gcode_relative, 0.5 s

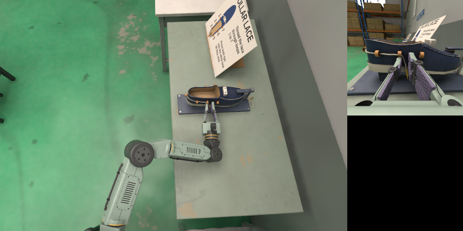R 956 101 98, 74 67 3, 67 -74 2, 15. Base. Camera 532 -35 1024, 27 24 -93, 67 -74 0

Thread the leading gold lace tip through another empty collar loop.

G91 G1 X0.6 Y-0.4 Z-0.1 A0.0 B-0.3 C0.1 S11.8
M100 (base) -0.4 0.1 0.1
